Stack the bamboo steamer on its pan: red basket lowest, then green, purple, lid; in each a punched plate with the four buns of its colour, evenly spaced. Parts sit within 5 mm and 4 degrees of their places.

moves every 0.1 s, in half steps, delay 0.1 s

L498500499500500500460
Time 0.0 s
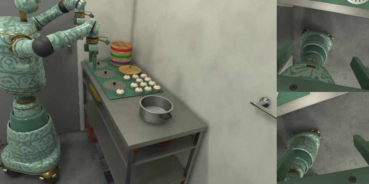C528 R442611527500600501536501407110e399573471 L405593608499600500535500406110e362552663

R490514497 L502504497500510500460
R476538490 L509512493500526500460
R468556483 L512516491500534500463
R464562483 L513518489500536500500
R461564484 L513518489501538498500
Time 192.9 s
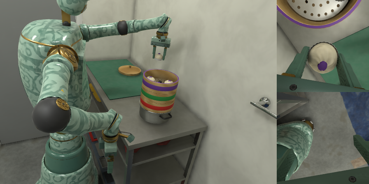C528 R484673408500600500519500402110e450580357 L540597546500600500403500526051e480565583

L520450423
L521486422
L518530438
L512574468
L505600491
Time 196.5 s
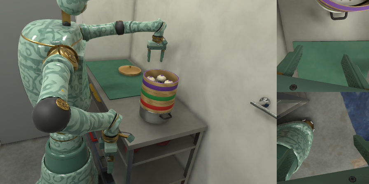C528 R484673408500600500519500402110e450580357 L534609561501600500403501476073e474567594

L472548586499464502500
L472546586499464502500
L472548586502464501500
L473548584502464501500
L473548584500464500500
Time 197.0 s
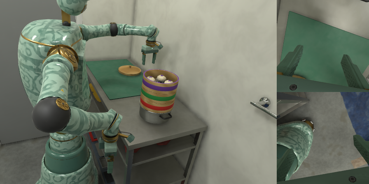C528 R484673408500600500519500402110e450580357 L527623585500600500417500444073e461574610

L473548584498464499500
L473546584500466500500
L473546584500466500500
L474548587500464500500
L474548587500464500500
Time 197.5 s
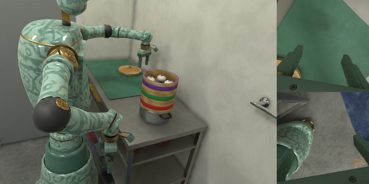C528 R484673408500600500519500402110e450580357 L519637609500600500441500419073e449581619

L472548586500464500500
L473548584500464500500
L475546585501464498500
L475546585501464498500
L475546582500464500500
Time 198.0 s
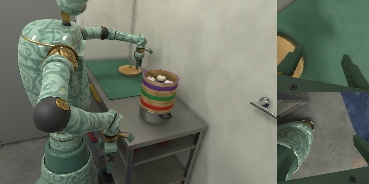C528 R484673408500600500519500402110e450580357 L511650633500600500473500404073e441585622

L476544576500468500500
L483532557501476498500
L493512524
L500500504
hold
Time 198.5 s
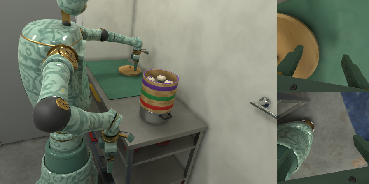C528 R484673408500600500519500402110e450580357 L506659647500600500494500400073e440589622

hold
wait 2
L501500498
hold
L501500498
hold
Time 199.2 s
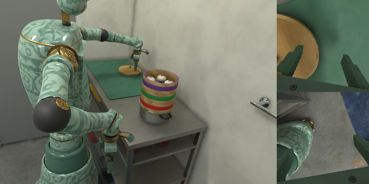C528 R484673408500600500519500402110e450580357 L507659647500600500494500400073e440589622

hold
L498498499
B499506500
B496516500
B493525500
L496502507 B491532500
B490537500
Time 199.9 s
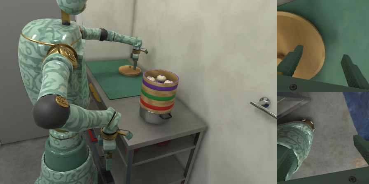C528 R482674414500600500519500402110e447580363 L504658652500600500494500400073e437589628

B491538500
B491535501
B492528501
B495519500
B498509500
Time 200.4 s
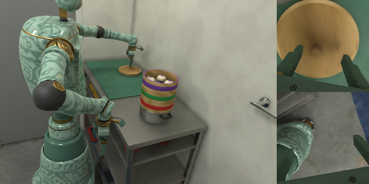C528 R473673432500600500519500402110e439580381 L495659671500600500494500400073e429589646

hold
hold
hold
hold
L496520502500500500462
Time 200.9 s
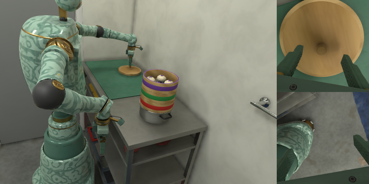C528 R472674434500600500519500402110e438580383 L494659673500600500494500400073e428589648

L495540504
L496542502
L497534501
L500518500
hold
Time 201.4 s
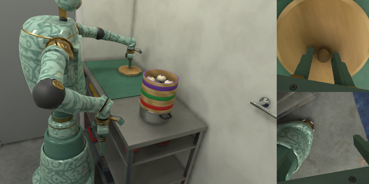C528 R472673434500600500519500402110e438580383 L493667673500600500494500400035e429593647

hold
hold
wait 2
L499498502
hold
hold
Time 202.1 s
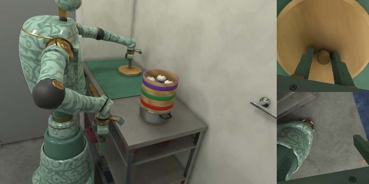C528 R472673434500600500519500402110e438580383 L493668674500600500494500400035e429593646

hold
L498500499500500500466
hold
hold
hold
L501486494
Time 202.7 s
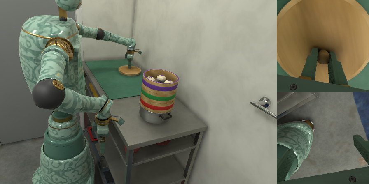C528 R472673434500600500519500402110e438580383 L493668673500600500494500400020e429593646

L504462486
L507444465
L512438437
L517440420
L520442412
